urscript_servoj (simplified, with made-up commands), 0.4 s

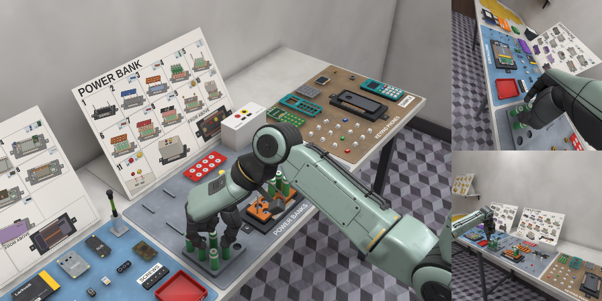R joints -6 -6 112 27 -81 -46, 468 148 914, 0 0 -100, 58 81 0, 13, tips 19 33 148, 20 79 150, 8 52 89, -13 48 80. Torso joints 780. Base. Camera -53 497 1665, 62 -46 -64, -62 -79 -3
servoj([-0.1115, -0.1008, 1.9513, 0.4709, -1.4050, -0.8108])
rq_move(226)
set_thumb([0.019, 0.033, 0.148])
set_index([0.020, 0.079, 0.150])
set_middle([0.008, 0.052, 0.089])
set_ring([-0.013, 0.048, 0.080])
set_torso([0.780])
set_base([0.000, 0.000, 0.0000])

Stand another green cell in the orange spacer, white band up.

servoj([-0.1073, -0.1101, 1.8999, 0.4849, -1.3484, -0.8442])
set_middle([0.008, 0.052, 0.090])
